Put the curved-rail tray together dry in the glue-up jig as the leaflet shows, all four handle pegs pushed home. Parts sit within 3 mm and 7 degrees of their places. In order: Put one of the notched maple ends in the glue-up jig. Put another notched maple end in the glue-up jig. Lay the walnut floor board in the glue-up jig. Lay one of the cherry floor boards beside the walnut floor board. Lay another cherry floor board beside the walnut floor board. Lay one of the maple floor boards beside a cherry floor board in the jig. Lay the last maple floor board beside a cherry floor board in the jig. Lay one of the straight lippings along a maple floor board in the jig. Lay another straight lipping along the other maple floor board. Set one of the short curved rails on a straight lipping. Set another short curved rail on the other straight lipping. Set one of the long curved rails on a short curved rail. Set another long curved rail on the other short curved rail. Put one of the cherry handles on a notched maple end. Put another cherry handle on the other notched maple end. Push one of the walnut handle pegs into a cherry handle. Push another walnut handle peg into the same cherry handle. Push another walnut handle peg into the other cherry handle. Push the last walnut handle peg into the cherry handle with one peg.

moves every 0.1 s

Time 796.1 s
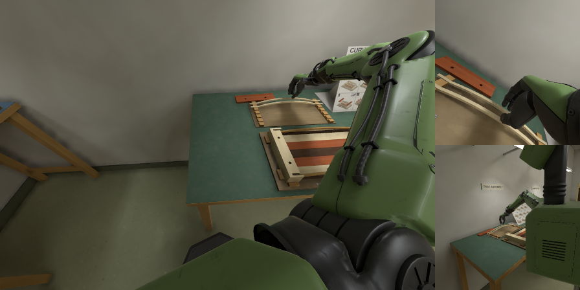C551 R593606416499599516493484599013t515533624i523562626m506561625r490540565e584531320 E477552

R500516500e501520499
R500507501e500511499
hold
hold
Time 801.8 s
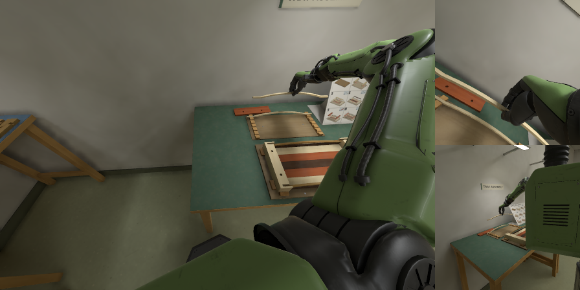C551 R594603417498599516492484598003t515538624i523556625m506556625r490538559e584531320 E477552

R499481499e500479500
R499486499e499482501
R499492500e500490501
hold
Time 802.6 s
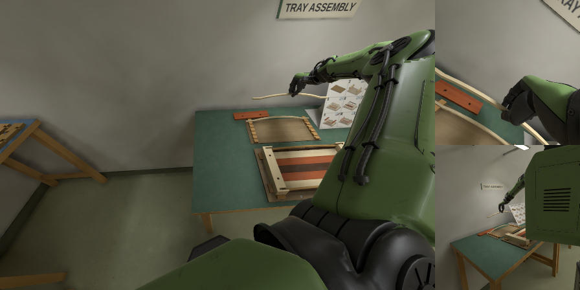C551 R593604417499599516493484598003t515538624i523556625m506556625r490538559e584532320 E477552

B496500498
R500499500 B485500493
B470500486
B457501480
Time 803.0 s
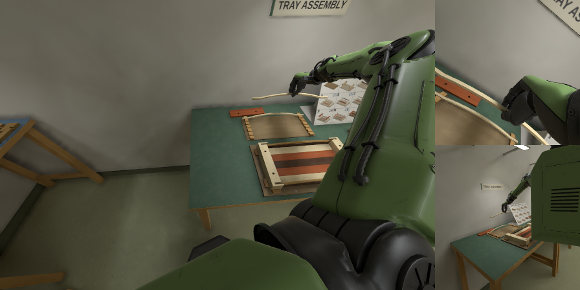C552 R594605416499599515493485599003t515538624i523556625m506556625r490538559e583531321 E477551

B453501477
R502497495 B458501480
R498500501 B470500487
B486500495
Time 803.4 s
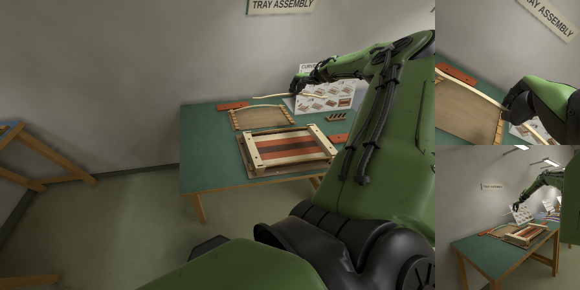C551 R593604417498599516493484598003t515538624i523556625m506556625r490538559e583532322 E477552

hold
hold
hold
hold
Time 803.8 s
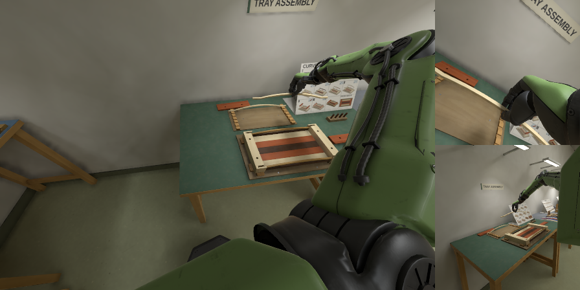C551 R594604416499599516493484598003t515538624i523556625m506556625r490538559e584532319 E477552

hold
hold
hold
hold
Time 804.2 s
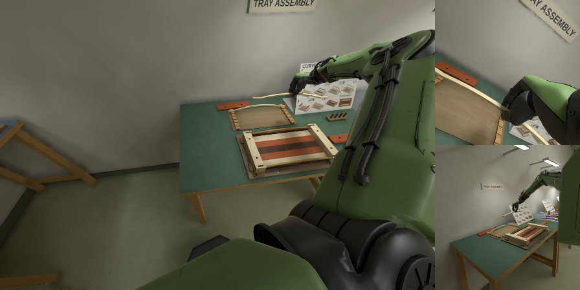C551 R594604416499599516493484598003t515538624i523556625m506556625r490538559e584532319 E477552

hold
R498510494500499500500
R495521488500499499500
R494530483499498499500
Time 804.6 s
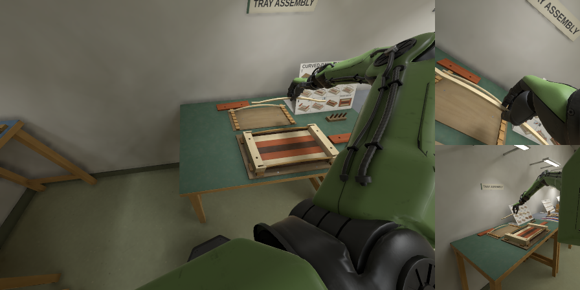C551 R592610413499599516491484598003t515538624i523556625m506556625r490538559e586532319 E477552

R493533479499497498500
R492533476499497498500
R491531475499497498500
R490530474499497498500
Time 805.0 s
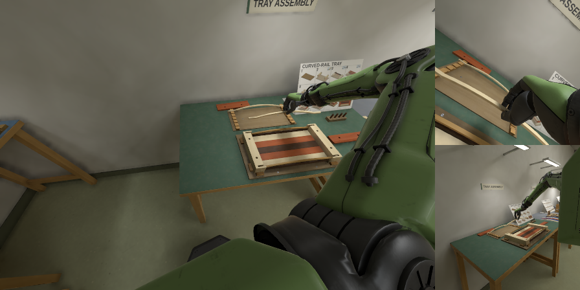C551 R589624403502599514487486598003t515538624i523556625m506556625r490538559e591535316 E477552

R490528474498497498500
R493521480
R495513487499499499500
R497506493
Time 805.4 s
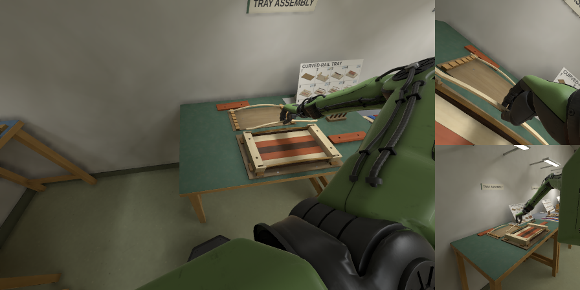C551 R586633395503599513484488598003t515538624i523556625m506556625r490538559e594538313 E477552

hold
hold
hold
R501499500500500500500
R501499499
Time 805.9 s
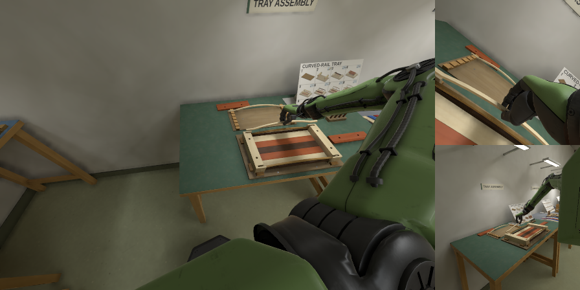C551 R587633395503599513484488598003t515538624i523556625m506556625r490538559e595538312 E477552

hold
R500500499500500500500
hold
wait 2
R500504499e501505499
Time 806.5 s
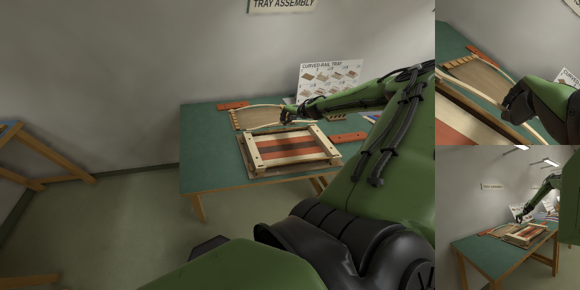C551 R587633395503599513483488598003t515538624i523556625m506556625r490538559e595538312 E477552

R500509499e501510499
R500511500e501512499
R500507501e500508500
Re500503500
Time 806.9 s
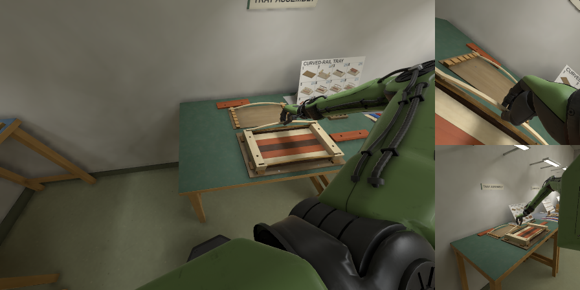C551 R587633395503599513483488598003t515538624i523556625m506556625r490538559e595538312 E477552

hold
hold
hold
R499500500500499500500
R498500500
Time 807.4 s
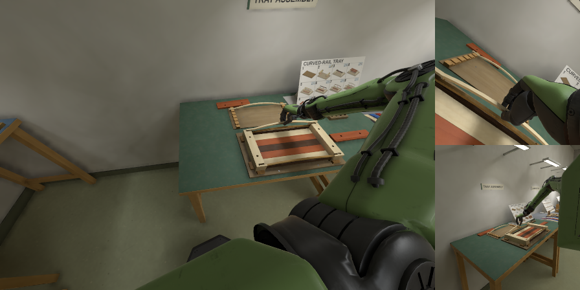C551 R587633395503599513483488598003t515538624i523556625m506556625r490538559e595538312 E477552

hold
R500500499500499499500
R500501499
R500501499
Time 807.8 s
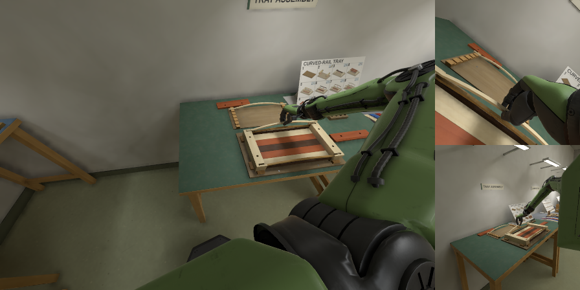C551 R586633394504599513482488598003t515538624i523556625m506556625r490538559e596538312 E477552

hold
hold
hold
R499500501
hold
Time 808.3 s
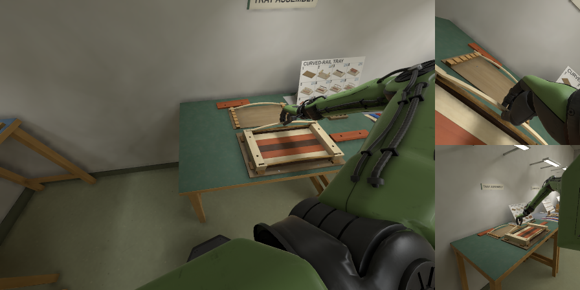C551 R586633394504599513482488598003t515538624i523556625m506556625r490538559e595538312 E477552

R500500501
hold
hold
hold
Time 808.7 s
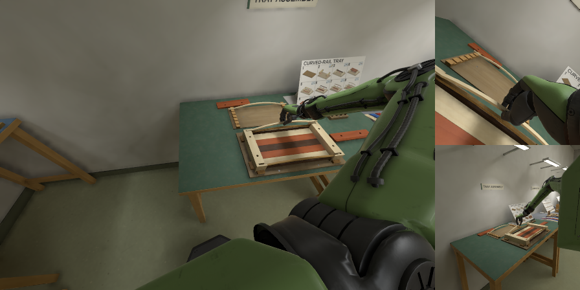C551 R586633395504599513482488598003t515538624i523556625m506556625r490538559e595538312 E477552

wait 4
R500501499
R500503499
R500504500
hold
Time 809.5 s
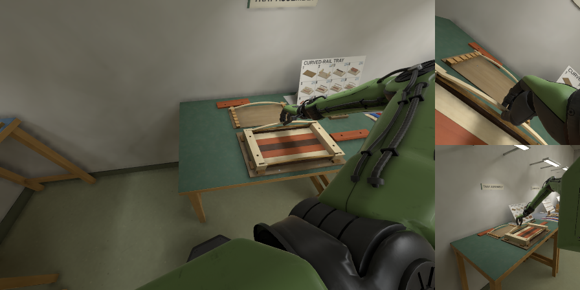C551 R586633394504599513482488598003t515538624i523556625m506556625r490538559e596538312 E477552

hold
hold
R499500499
R498500499
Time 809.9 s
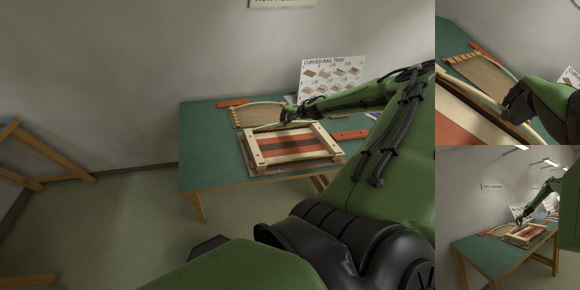C551 R586633395504599513482488598003t515538624i523556625m506556625r490538559e595538312 E477552

R497501499500501501500
hold
hold
R499500499
R499501499
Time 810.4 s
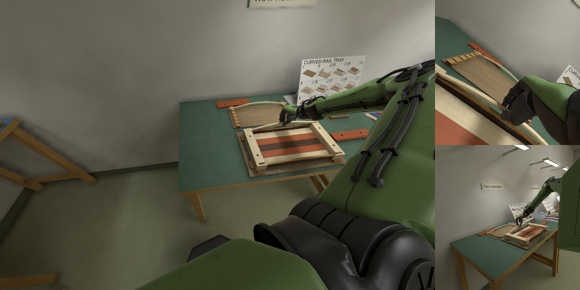C551 R586633394503599513483488598003t515538624i523556625m506556625r490538559e595538312 E477552

R500501498
R500501498500501501500
R500501498
R500501498500501501500
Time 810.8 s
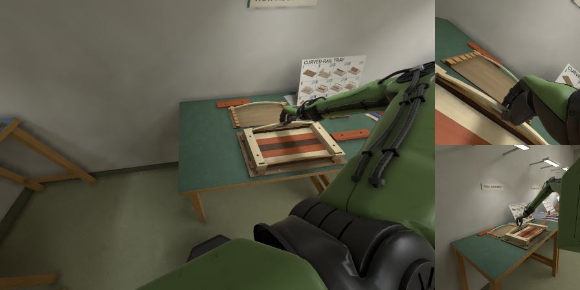C551 R586634394502599513484488598003t515538624i523556625m506556625r490538559e596538311 E477552

hold
R499500498500500500500
R499500499500499499500
R498500500
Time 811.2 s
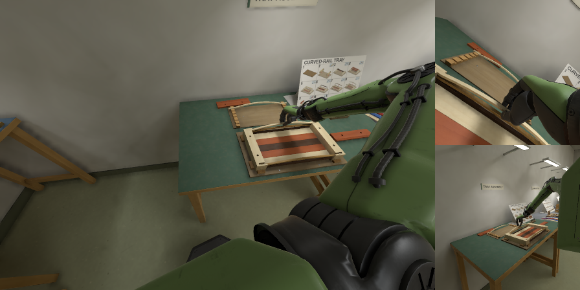C551 R586634394503599513484487598003t515538624i523556626m506556625r490538559e596539311 E477552

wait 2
R499500500t501507498i499496499m500496499
Rt501500500i500499500m500499500
Rt500499500i500501500m500501500
Rt500498500i500503500m500503500
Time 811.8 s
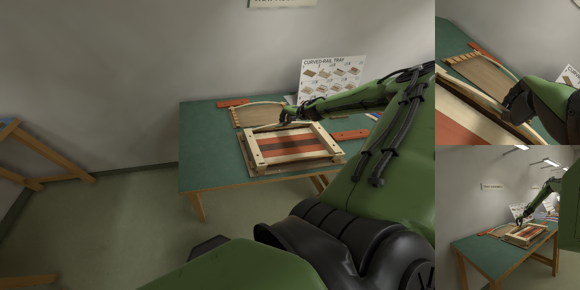C551 R586634394503599513484488598006t515536625i524558626m506558626r490538559e596538312 E477552

Rt500497500i500504500m500504500
Rt500497500
Rr500501503
R500500500500500500500r500501504
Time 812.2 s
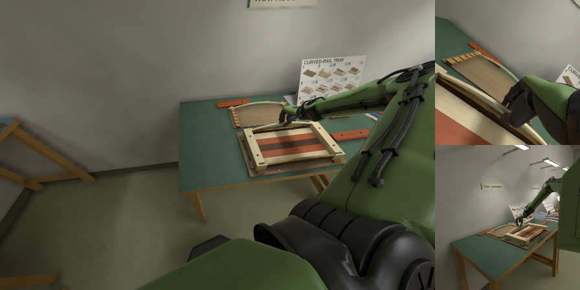C551 R586634394503599513484488598013t514533624i524561626m506561626r490538561e596538312 E477552

Rr500501504
Rm500500499r500501504
Rr500501503
Rr500501502
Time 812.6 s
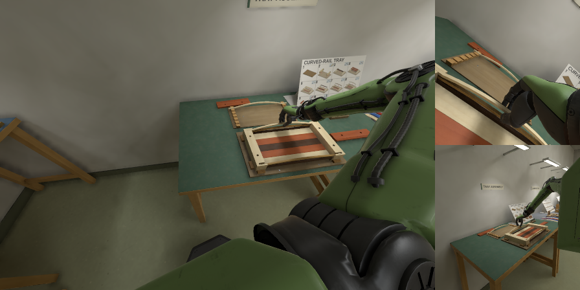C551 R586634394503599513484488598013t515533624i524561626m506561625r490540566e596538312 E477552

hold
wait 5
R500498500
R500492500e498491502
R500483500e498482502
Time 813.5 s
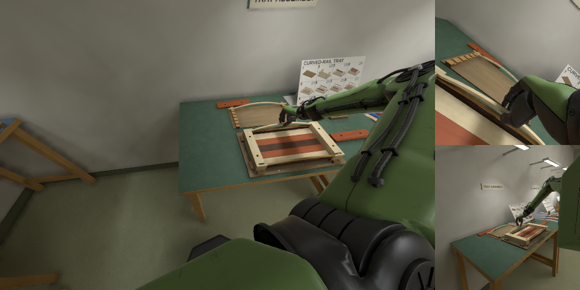C551 R586634394503599513484488598013t515533624i524561626m506561625r490540566e595539312 E477552

R499476500500500499500e500478500
R499472499e502478498
R500472499e503478497
R500475499e501478499
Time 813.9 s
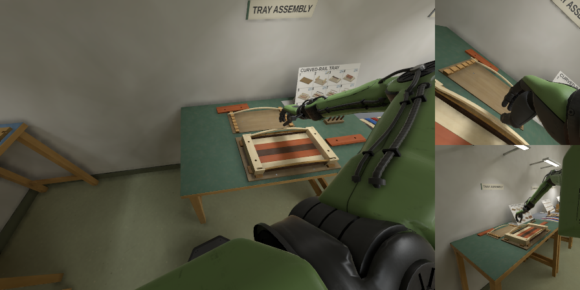C551 R586633394503599514483487598013t514533624i524561626m506561625r490540566e596539311 E477552

R500478499e499478501
R499483499e497479503
R499491499e498488502
hold
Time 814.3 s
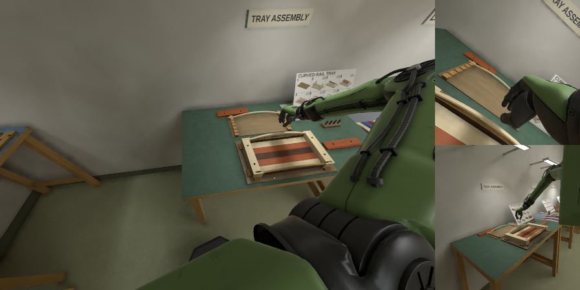C551 R586634394504599513483488598013t515533624i524561626m506561625r490540566e595538312 E477551

hold
hold
R500500500
hold
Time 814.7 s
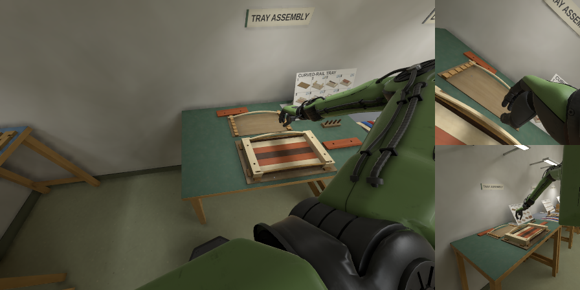C551 R586634394503599513484488598013t515533624i524561626m506561625r490540566e595538312 E477552

B500500496
B500500488
B500500478
B500500468
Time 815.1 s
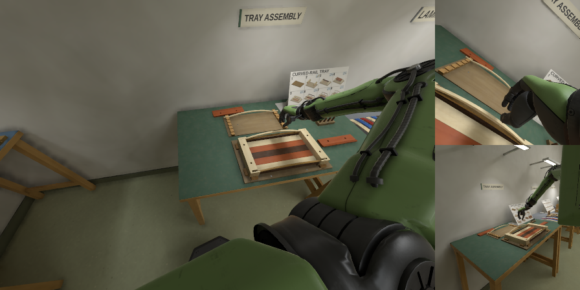C551 R586634394504599513484488598013t515533624i524561626m506561625r490540566e594538313 E477552

R502499499 B500500459
B500500451
R501500499 B500500444
B500500437
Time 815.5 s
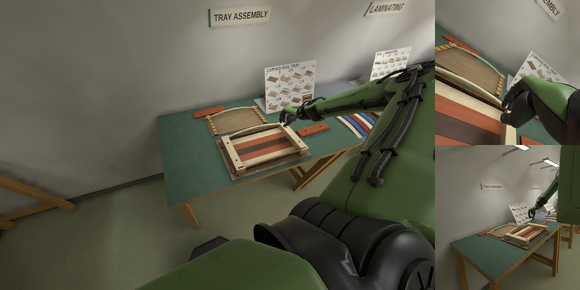C551 R586634394504599513484488598013t515533624i524561626m506561625r490540566e593538314 E477552

B500500432
B500500427
B500500423
R501499499i500500499 B500500420
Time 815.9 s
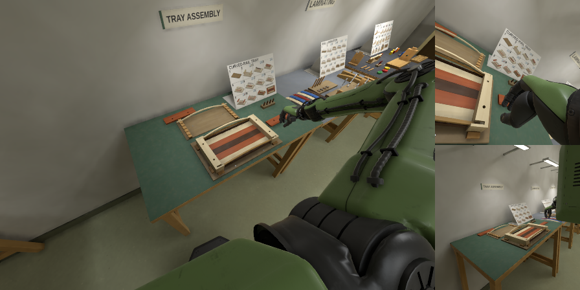C551 R586634394503599513484488598013t515533624i524561626m506561625r490540566e593538314 E477552

B500500418
B500500418
B500500419
B500500421
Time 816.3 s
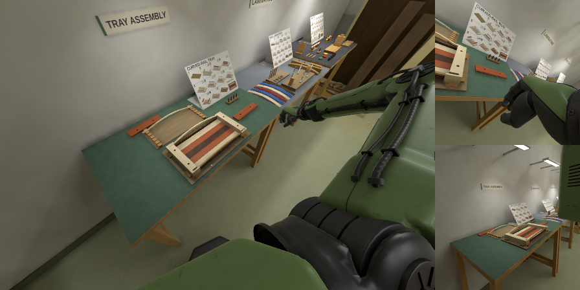C551 R587634394503599513484488598013t515533624i524561625m506561625r490540566e593539314 E477552

B500500424
R499500500 B499500428
B499500433
B500500440
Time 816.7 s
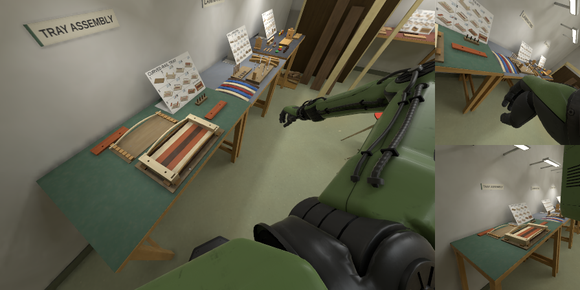C551 R586634394503599513484488598013t515533624i524561625m506561625r490540566e593539314 E477552

R499499500 B500500447
R498500501 B500500454
B500500462
B500500471
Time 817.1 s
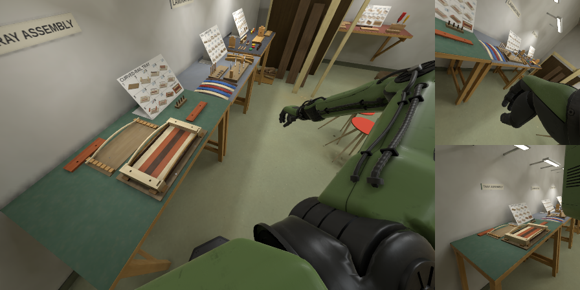C551 R586634394503599513484488598013t515533624i524561625m506561625r490540566e595538312 E477552

R498499500 B500500481
B500500490
R498500501 B505500497
B517500501
